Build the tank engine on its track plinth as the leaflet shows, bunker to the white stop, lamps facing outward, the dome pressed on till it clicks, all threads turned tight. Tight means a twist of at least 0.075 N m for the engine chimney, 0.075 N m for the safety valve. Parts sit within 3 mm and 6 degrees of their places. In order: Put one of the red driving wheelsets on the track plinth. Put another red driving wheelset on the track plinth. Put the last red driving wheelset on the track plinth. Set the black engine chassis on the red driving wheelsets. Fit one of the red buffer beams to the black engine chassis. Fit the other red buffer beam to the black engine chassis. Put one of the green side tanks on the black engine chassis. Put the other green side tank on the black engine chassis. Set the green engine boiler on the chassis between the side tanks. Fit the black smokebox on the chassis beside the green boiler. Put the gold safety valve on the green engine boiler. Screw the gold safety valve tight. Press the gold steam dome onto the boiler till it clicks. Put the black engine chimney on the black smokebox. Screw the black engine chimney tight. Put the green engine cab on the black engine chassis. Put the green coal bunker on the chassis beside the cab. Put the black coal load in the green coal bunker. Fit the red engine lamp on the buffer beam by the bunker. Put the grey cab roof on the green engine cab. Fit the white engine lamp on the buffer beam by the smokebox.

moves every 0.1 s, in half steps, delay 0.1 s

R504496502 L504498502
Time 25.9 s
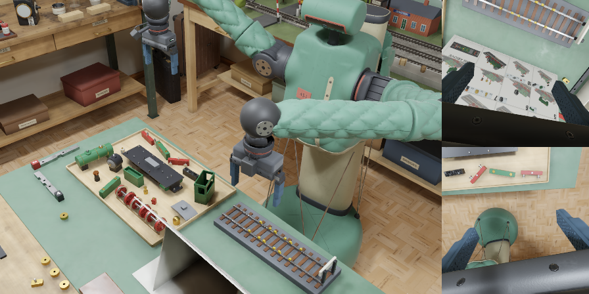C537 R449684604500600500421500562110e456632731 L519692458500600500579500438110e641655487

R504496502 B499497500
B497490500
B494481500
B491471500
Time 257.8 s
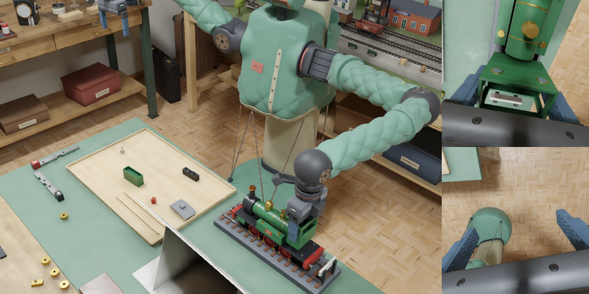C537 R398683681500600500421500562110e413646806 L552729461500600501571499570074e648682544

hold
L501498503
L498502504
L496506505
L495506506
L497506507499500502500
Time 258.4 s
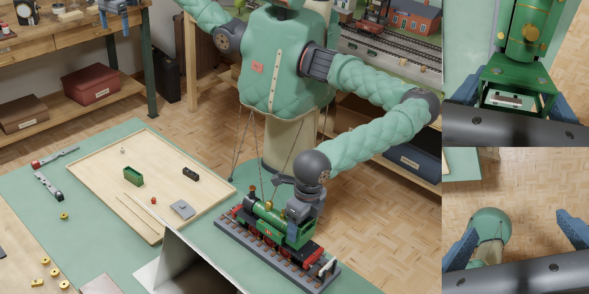C537 R398683681500600500421500562110e413646806 L551729461500600501571499570074e647683543

L498506504
L501506503
L499508502
L499508502
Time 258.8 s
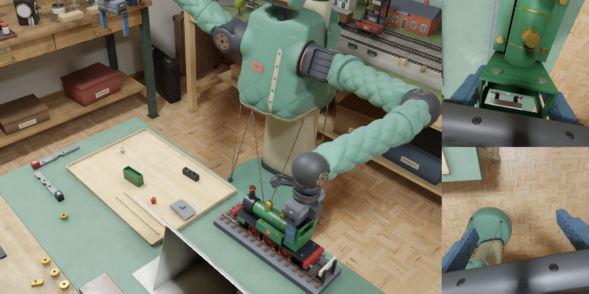C537 R398683681500600500421500562110e413646806 L550732462499600500571500570074e648684543

L499508502
L501506503
L501506503
L501502503
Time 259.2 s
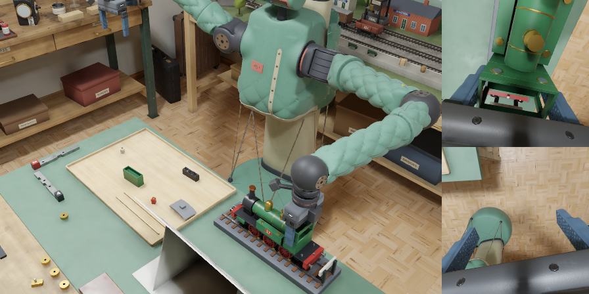C537 R398683681500600500421500562110e413646806 L550734462499600500571500570074e648685543

L501496503
hold
hold
hold
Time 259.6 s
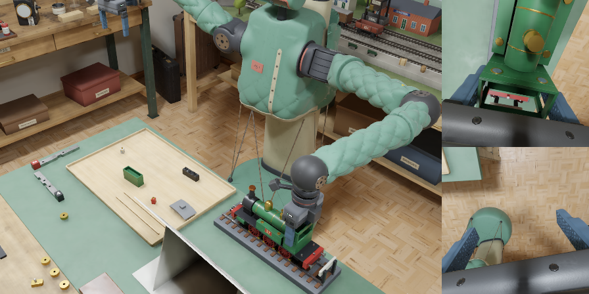C537 R398683681500600500421500562110e413646806 L550734462499600500571500570074e648685543

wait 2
L503496503
L505496504
hold
L503498503500502500512
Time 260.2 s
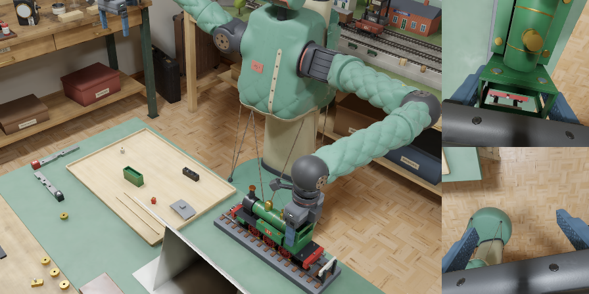C537 R398683681500600500421500562110e413646806 L551734462499600500571500570074e649685543

hold
hold
L499496502
L499494502
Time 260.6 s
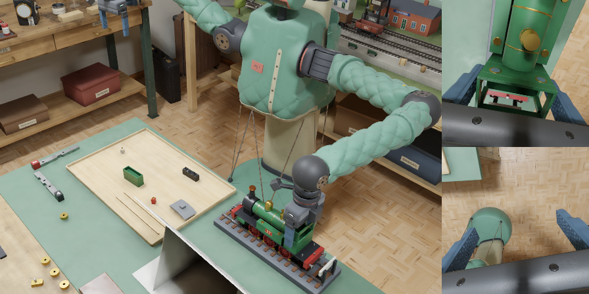C537 R398683681500600500421500562110e413646806 L551735462499600500572500570086e649685543

L501478503
L500458504
L495434506500498500500
L486422511500494500500
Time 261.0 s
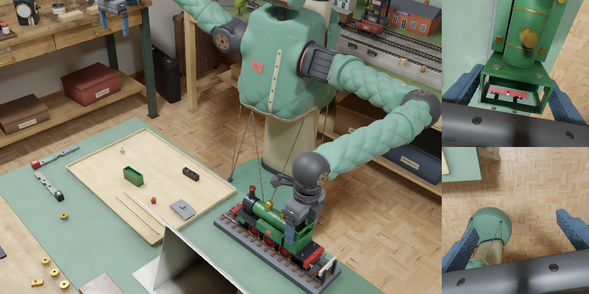C537 R398683681500600500421500562110e413646806 L551731462499600500572500570086e648684544

L461426528500484500500
L436442548500476500500e453464496
L415462560498470499500
L407474565498464499500
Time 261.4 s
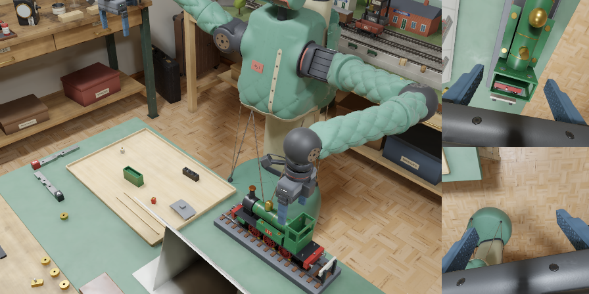C537 R398683681500600500421500562110e413646806 L543716468499600500564500577086e643677544

L402490570500462500500
L402498570502462501506e432484491
L402504570502464501500e429482492
L405506569500464500500e428486494
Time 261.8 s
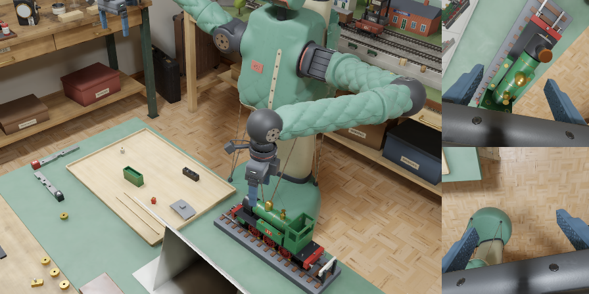C537 R398683681500600500421500562110e413646806 L524714481500600500543500590086e633672543

L402510570500464500500e422490493
L406514567500464500500e421492495
L405516569499464502500e420490497
L405518569499464502500e415492499
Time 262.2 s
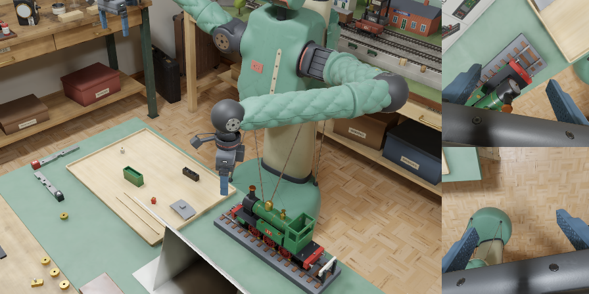C537 R398683681500600500421500562110e413646806 L503716495500600500517500599092e619668542

L406518567502462501500e411496501
L406522567502462501500e408498504
L406524567499464502500e407498506
L409524564499466502500e406500508
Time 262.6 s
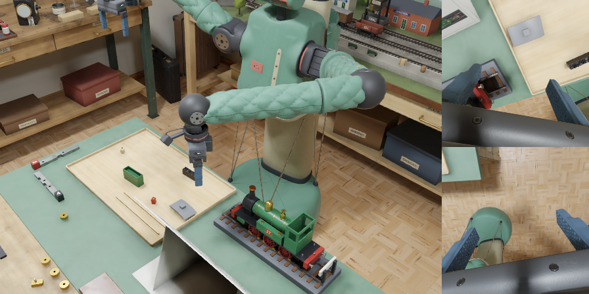C537 R397683681500600500421500562110e413646806 L479721513500600500485500599092e602666543

L409526564500464500500e400504512
L408528566500464500500e399508515
L408530568499464502500e399510518
L406532567499464502500e398512521
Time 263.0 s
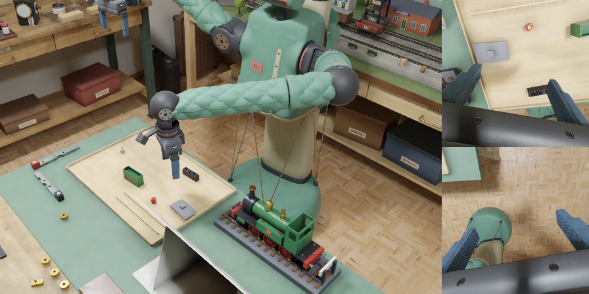C537 R397683681500600500421500562110e413646806 L458728527501600500459500591092e583665546

L408534566501466503500e394514524
L412536563501466503500
L421538558500468500500
L430538552500474500500
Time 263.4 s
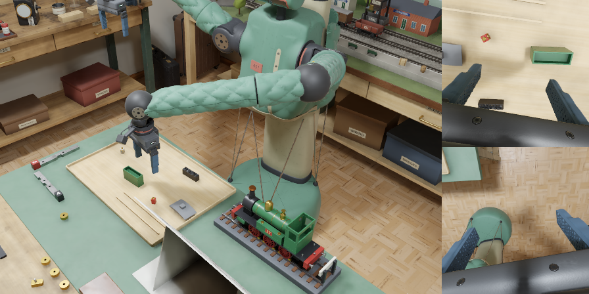C537 R397683681500600500421500562110e413645806 L438736541500600500437500577092e564666551

L454532534499482502500
L473526521499488502500
L490510508
hold
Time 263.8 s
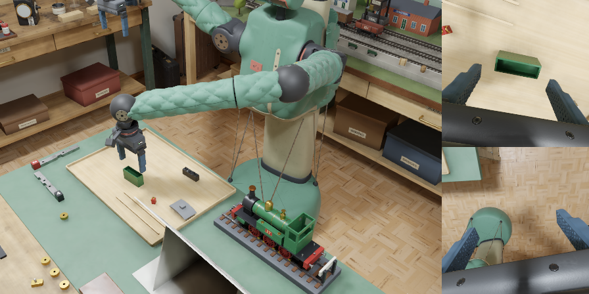C537 R397683681500600500421500562110e413645805 L426744549500600500425500567092e552669555

L504496502
hold
hold
hold
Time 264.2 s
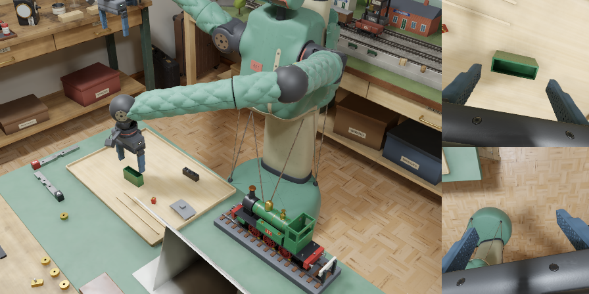C537 R398683681500600500421500562110e413645806 L426744549500600500425500566092e552669555

L504498500
L505498498
hold
hold
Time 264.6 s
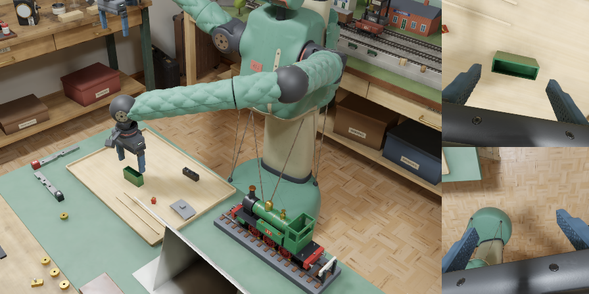C537 R397683681500600500421500562110e413645806 L426744549500600500425500567092e552669555

hold
L502512501
L502530501500498500500
L502544501
L503548499
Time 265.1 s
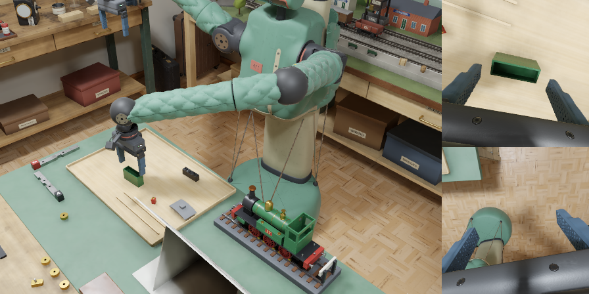C537 R398683681500600500421500562110e413645806 L426748549500600500425500566092e551671555

L504540500
L504524500500500500460
L504510502500500500460
L502502501500500500460
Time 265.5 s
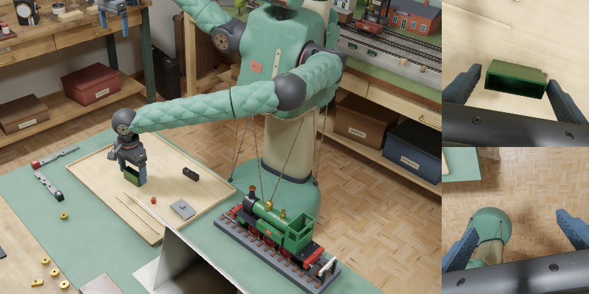C537 R397683681500600500421500562110e413645806 L426756549500600500425500566092e551675554

L502498501500500500460
L502498501500500500490
L502498501499500502490
L503498499499500502490e487506505
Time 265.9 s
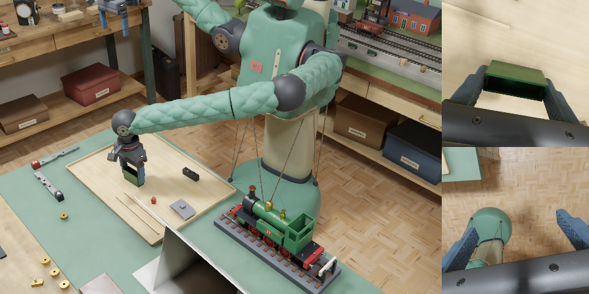C537 R398683681500600500421500562110e413645806 L426757549500600500425500566074e550676554

hold
hold
hold
hold
L504478502
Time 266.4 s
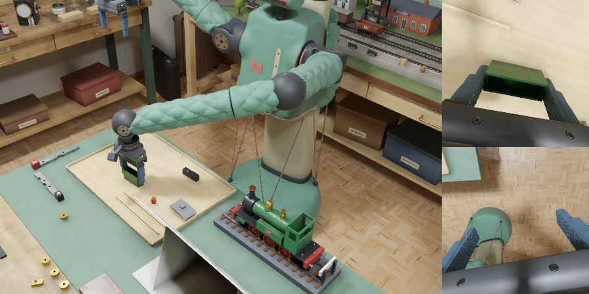C537 R397683681500600500421500562110e413645805 L426757549500600500425500566074e550675554

L504456500
L518430490500496500500
L534414478500490500500
L557412462500482500500
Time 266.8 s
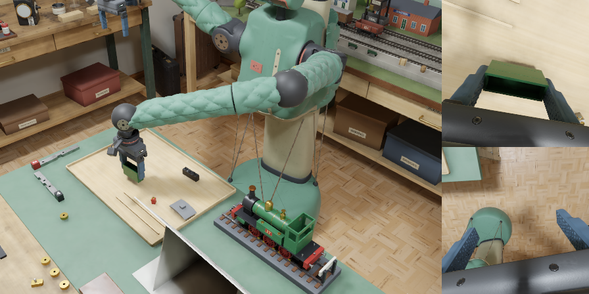C537 R397683681500600500421500562110e413645806 L427749548500600500424500565074e553671554

L576422449500476500500
L587432441502472501500e563472487
L590440438503472499500e562476489
L593446437501472498500e565482488
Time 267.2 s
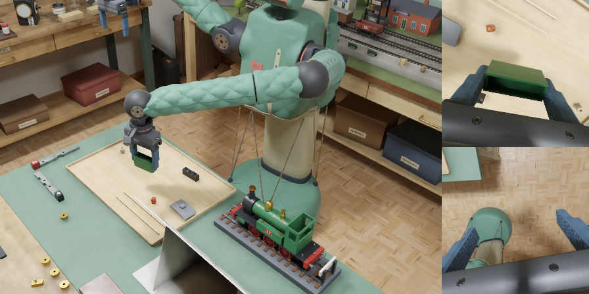C537 R398683681500600500421500562110e413645805 L439734540499600499416500554074e568662551

L593452437500472500500e565486488
L595458436500470500500
L599460433501468498500
L596464434501470498500
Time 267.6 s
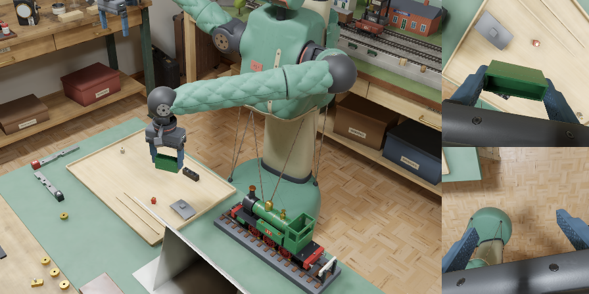C537 R397683681500600500421500562110e413646806 L461723524499600500405499531074e586657549

L600464431500470500500
L596468434498470499500e561498497
L600470431498468499500e557496500
L598474435500468500500e553500500
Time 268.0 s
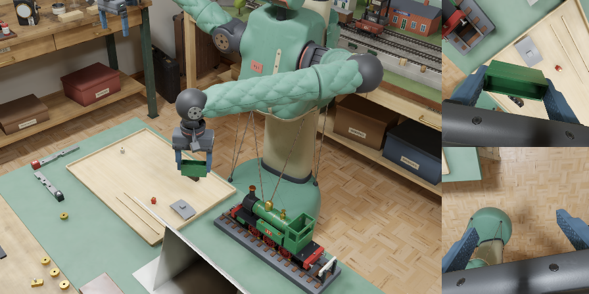C537 R398683681500600500421500562110e413646806 L482716508500600500400500509074e604656547

L601476432500468500500e554506498
L600478431500470500500e547508497
L602480430500468500500e545508498
L602482430500468500500
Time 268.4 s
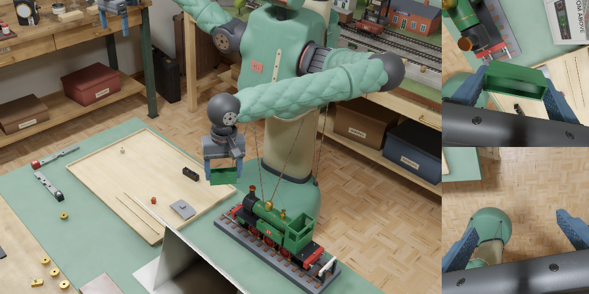C537 R398683681500600500421500562110e413646806 L503711494500600500401500485074e618655548

L599486433501468498500
L600490431501468498500
L602492430498468499500e533514500
L599498433498470499500e530522496
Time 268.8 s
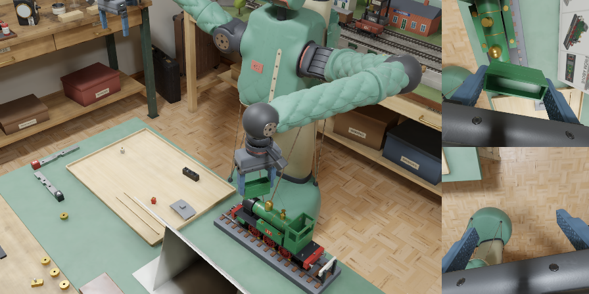C537 R398683681500600500421500562110e413646806 L524709478500600501408500461074e630658548

L599502433498470499500e529540489
L601512432500468500500
L595524436500470500500
L576538449500476500500
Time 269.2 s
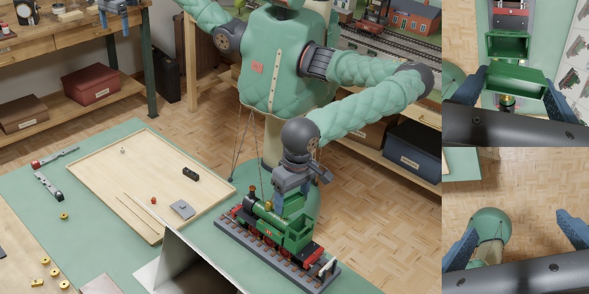C537 R398683681500600500421500562110e413646806 L546710463500600501419500441074e640664547

L553550465498482499500
L530566483
L511574496
L501560503500500500500e496544485
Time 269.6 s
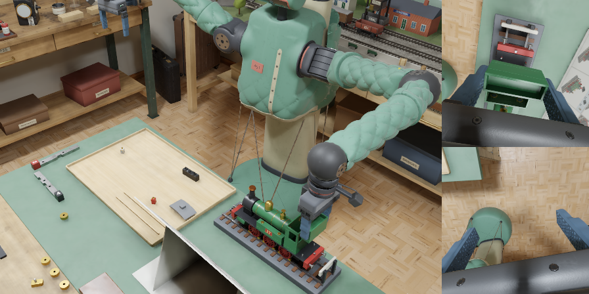C537 R398683681500600500421500562110e413646806 L557719454500600500428500431074e645670546

L501542503
L501520503
hold
hold
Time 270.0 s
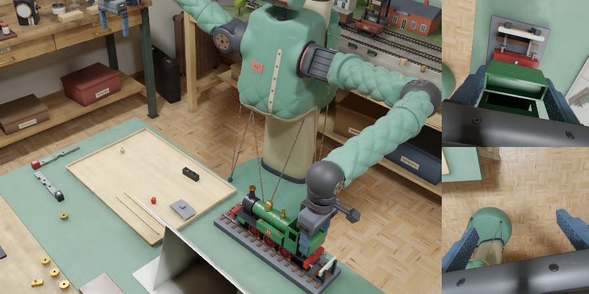C537 R398683680500600500421500562110e413646806 L558732454500600500428500430074e647676545

hold
hold
hold
L499496502
L498496504
